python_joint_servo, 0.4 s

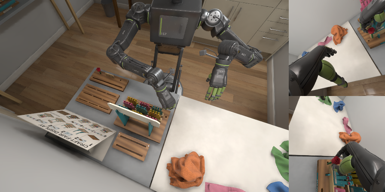R joints 77 17 -76 85 66 -63 17, 538 54 150, 0 -1 -100, 64 77 0, 11, tips 15 30 124, 15 67 125, 7 45 63, -10 43 56, -22 42 51. L joints 53 56 -31 129 57 -102 50, 435 251 235, 0 0 -100, -100 0 0, 96, tips 15 12 123, 21 -106 124, 4 -106 125, -13 -107 122, -28 -104 102. Torso joints 415. Base. Camera 870 13 876, -45 -13 -88, -21 98 -3
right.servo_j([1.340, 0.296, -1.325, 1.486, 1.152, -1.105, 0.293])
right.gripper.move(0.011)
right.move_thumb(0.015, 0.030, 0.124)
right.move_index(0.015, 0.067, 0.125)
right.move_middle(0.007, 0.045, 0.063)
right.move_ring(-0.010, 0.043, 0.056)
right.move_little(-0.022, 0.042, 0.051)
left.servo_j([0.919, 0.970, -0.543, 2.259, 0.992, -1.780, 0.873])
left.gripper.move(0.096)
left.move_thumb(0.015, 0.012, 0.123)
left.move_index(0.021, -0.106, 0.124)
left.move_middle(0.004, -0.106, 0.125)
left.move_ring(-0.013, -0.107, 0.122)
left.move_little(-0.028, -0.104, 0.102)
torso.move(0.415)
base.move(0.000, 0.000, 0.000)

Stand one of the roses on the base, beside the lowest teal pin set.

right.servo_j([1.292, 0.223, -1.360, 1.301, 1.149, -1.003, 0.191])
right.gripper.move(0.000)
right.move_thumb(0.016, 0.038, 0.122)
right.move_index(0.017, 0.056, 0.122)
right.move_middle(0.007, 0.045, 0.062)
left.servo_j([0.913, 0.971, -0.544, 2.263, 0.988, -1.776, 0.875])
torso.move(0.417)
